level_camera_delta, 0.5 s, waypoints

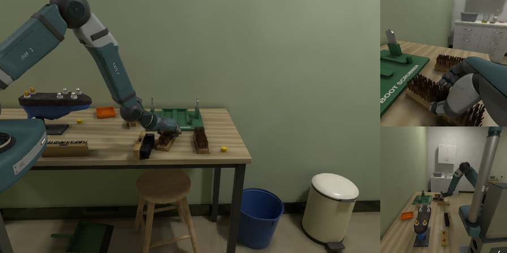R -80 481 1021, 2 78 63, 100 -3 2, 38, tips 15 18 125, 21 72 125, 4 70 125. Base. Camera 522, 1 40 91, 100 -2 0

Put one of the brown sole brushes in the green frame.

R500499502471478496485t500506499i500496499m500498499 B500500500
